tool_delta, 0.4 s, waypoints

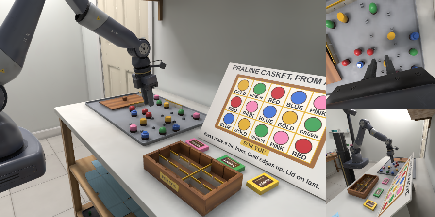R -58 298 901, 15 98 11, 61 -1 -79, 25. Base. Camera 393, 0 34 94, 100 -1 0

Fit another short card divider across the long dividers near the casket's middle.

R539382504501500500503 B500500500
